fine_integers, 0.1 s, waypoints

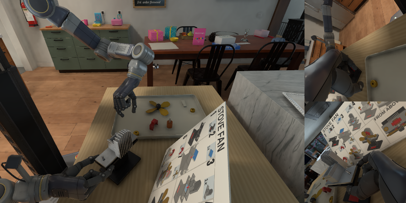R 539 -62 84, 15 97 -18, 99 -15 -1, 29, tips 14 18 124, 14 78 125, 6 45 63, -10 43 56, -22 41 51. L 489 151 112, 29 -16 -94, 55 84 3, 20, tips 15 -22 124, 16 -71 125, 6 -44 74, -10 -41 66, -21 -39 60. Base. Camera 801 -249 497, -37 74 -56, 90 45 -1
53908,-6172,8425,-14647,-12480,-12184,2861,1402,1778,12436,1413,7804,12520,649,4474,6276,-994,4297,5570,-2169,4133,5123,48856,15104,11179,8060,26929,-970,2006,1525,-2229,12394,1557,-7116,12488,628,-4354,7425,-971,-4052,6586,-2138,-3901,5966,0,0,0

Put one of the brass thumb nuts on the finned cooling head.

53938,-6319,8416,-14686,-12548,-12105,1402,1525,5179,11432,1896,4391,11522,651,4477,6267,-1007,4327,5544,-2106,4060,5140,48909,15836,8820,10350,25291,-2330,2013,1539,-2221,12396,1543,-7136,12490,643,-4354,7480,-1054,-4059,6598,-2102,-3831,5965,-23,-24,2
